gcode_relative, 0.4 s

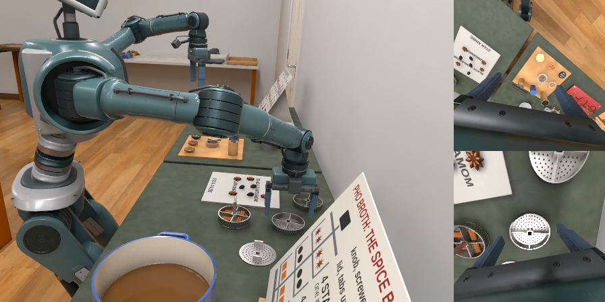R 549 -297 45, 0 0 -100, 93 -37 0, 108. L 424 240 310, 0 0 -100, 0 100 0, 110. Base. Camera 100 -1020 531, 32 88 -36, 95 -32 4

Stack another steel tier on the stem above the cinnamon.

T1 G91 G1 X-1.7 Y-4.3 Z-24.4 A-0.4 B0.0 C-0.1 S107.7
